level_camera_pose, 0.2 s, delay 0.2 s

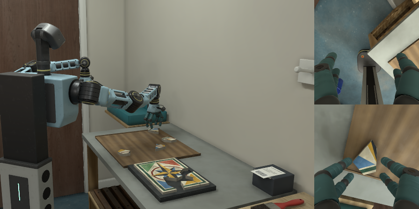R -11 580 2038, 0 100 0, -70 0 -71, 55, tips 18 -36 131, 19 35 131, -19 35 131, -19 -36 131. L -433 428 2074, 0 100 0, 94 0 -34, 112, tips 19 66 131, 19 -66 131, -19 -66 131, -19 66 131. Base. Camera 636, 0 22 98, 100 -2 0
R497645760500600500430500429055t500500500i500500500m500500500r500500500 L392607768500600500594500466112t500500500i500500500m500500500r500500500 B500500500

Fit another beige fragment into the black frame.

R497647760500600500430500429055t500499500i500501500m500501500r500499500
